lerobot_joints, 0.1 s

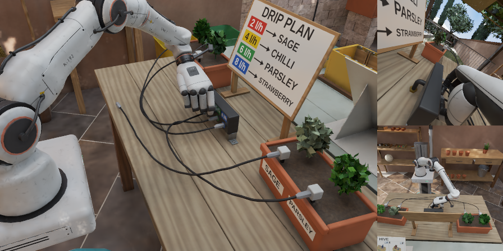R joints -40 62 62 -74 113 110, 620 258 41, 8 -23 -97, -8 -97 22, 0, tips 19 52 154, 26 80 156, 9 64 89, -15 61 79, -31 59 73. Torso joints 518. Base. Camera 209 -583 683, 30 75 -59, 93 -38 0
{"j1.pos": -40.1, "j2.pos": 61.9, "j3.pos": 62.2, "j4.pos": -73.6, "j5.pos": 112.9, "j6.pos": 110.2, "grip.pos": 0, "thumb_x.pos": 19.2, "thumb_y.pos": 52.3, "thumb_z.pos": 153.5, "index_x.pos": 26.4, "index_y.pos": 79.8, "index_z.pos": 156.1, "middle_x.pos": 9.4, "middle_y.pos": 64.2, "middle_z.pos": 88.6, "ring_x.pos": -14.5, "ring_y.pos": 61.1, "ring_z.pos": 79.4, "little_x.pos": -30.9, "little_y.pos": 59.0, "little_z.pos": 72.5, "t1.pos": 518.2, "forward.pos": 0.0, "left.pos": 0.0, "turn_left.pos": 0.0}

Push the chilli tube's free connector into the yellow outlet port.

{"j1.pos": -39.7, "j2.pos": 62.8, "j3.pos": 60.4, "j4.pos": -74.1, "j5.pos": 113.4, "j6.pos": 108.8, "grip.pos": 0, "thumb_x.pos": 26.9, "thumb_y.pos": 72.9, "thumb_z.pos": 142.7, "index_x.pos": 30.1, "index_y.pos": 58.9, "index_z.pos": 143.8, "middle_x.pos": 9.4, "middle_y.pos": 64.3, "middle_z.pos": 88.5, "ring_x.pos": -14.9, "ring_y.pos": 61.7, "ring_z.pos": 78.8, "little_x.pos": -30.5, "little_y.pos": 59.4, "little_z.pos": 72.9, "t1.pos": 518.1, "forward.pos": 0.0, "left.pos": 0.0, "turn_left.pos": 0.0}
